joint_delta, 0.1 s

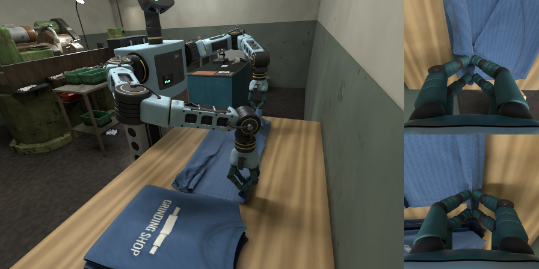R joints 82 43 -96 76 87 -78 28, 553 -261 64, 0 0 -100, 99 10 0, 0, tips 18 -8 131, 19 8 131, -19 8 129, -19 -7 129. L joints 107 51 -114 109 -83 78 -120, 455 210 143, -1 0 -100, -99 -11 1, 0, tips 19 6 131, 19 -10 131, -19 -7 132, -19 8 131. Torso joints 694. Base. Camera 721 -777 536, -45 75 -47, 87 48 -6

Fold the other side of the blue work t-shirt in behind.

R497508505465502503465500t500522487i500468479m500473483r500526483 L487447513459507493504501t500476486i500533479m500532478r500468478 B493511505
